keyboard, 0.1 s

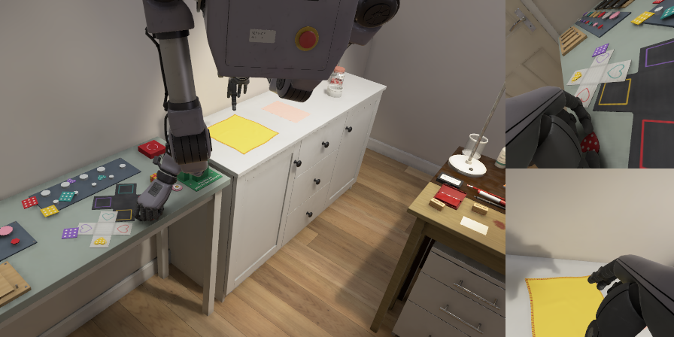R -14 677 1491, 0 100 0, -14 0 99, 96, tips 15 -12 123, 26 105 124, 5 106 125, -16 106 122, -40 102 103. L -243 875 983, 0 100 0, 60 0 80, 12, tips 15 -26 108, 22 -63 109, 5 -43 75, -11 -40 66, -27 -38 60. Base. Camera 872, 5 55 83, 100 -10 0

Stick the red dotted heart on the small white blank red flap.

L> x2 thumb 0 -2 -1 index 0 2 -1 middle 0 0 -2 ring 0 1 -2 little 0 0 -2
